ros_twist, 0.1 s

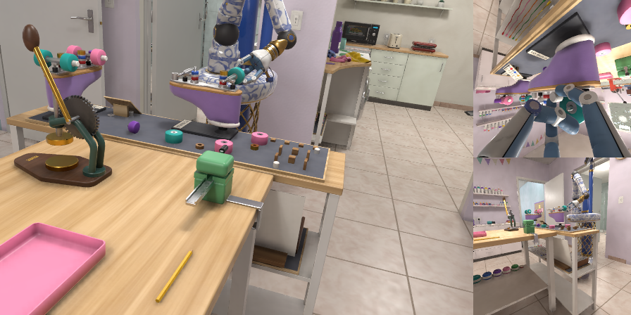R 362 169 976, 64 -51 -58, 77 46 45, 23, tips 0 28 102, 13 7 147, -14 7 148. Base. Camera 1678 587 1246, -88 -26 -39, -32 94 10

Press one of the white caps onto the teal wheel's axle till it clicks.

twist: {linear: {x: -0.008, y: 0.021, z: 0.034}, angular: {x: -0.03, y: -0.03, z: -0.13}}
gripper: {position: 0.008}
thumb: {thumb_x: 0.000, thumb_y: 0.000, thumb_z: 0.000}
index: {index_x: 0.000, index_y: 0.000, index_z: 0.000}
middle: {middle_x: 0.000, middle_y: 0.000, middle_z: 0.000}
cmd_vel: {linear: {x: 0.000, y: 0.000}, angular: {z: 0.00}}
